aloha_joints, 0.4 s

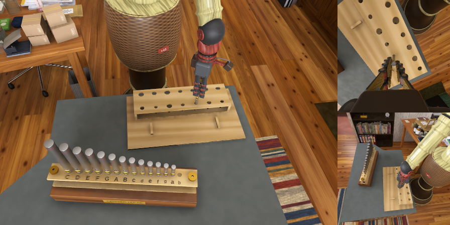R joints 4 16 41 93 0 29 138, 548 -35 140, 0 0 -100, -62 79 0, 11. Torso joints 309. Camera 1012 -478 860, -49 32 -81, 52 85 2
[0.070, 0.285, 0.717, 1.628, 0.004, 0.506, 2.401, 0.08, 0.309]

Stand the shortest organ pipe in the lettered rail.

[0.117, 0.227, 0.613, 1.594, 0.000, 0.707, 2.298, 0.00, 0.310]
